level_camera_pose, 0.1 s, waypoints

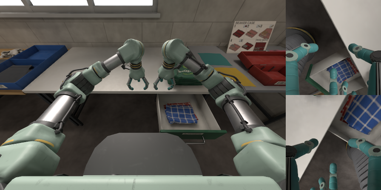R 126 420 449, -2 100 10, 0 10 -100, 73, tips 0 -45 147, 39 22 147, -39 22 147. L -28 421 449, 5 99 10, 0 -10 100, 74, tips 0 45 147, 39 -23 146, -39 -22 146. Base. Head 0 49. Camera 1341, 0 75 66, 100 0 0
R531605362498600510500510400073t500500500i500500500m500500500 L493605362505599510500490600074t500500500i500500500m500500500 B500500500 E500500

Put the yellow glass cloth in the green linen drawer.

R519605366497600507500507400074 L481605366504600507500493600074 B500499500 E503499
